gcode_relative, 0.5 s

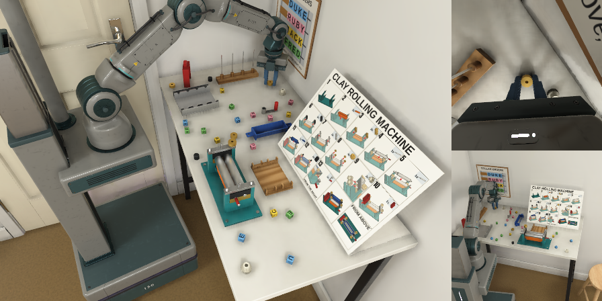R 708 7 16, 0 0 -100, 71 -70 1, 24. Camera 24 -932 796, 32 62 -72, 89 -46 0

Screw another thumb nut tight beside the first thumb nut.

G91 G1 X-0.9 Y-1.1 Z15.1 A0.1 B0.2 C-0.2 S0.0
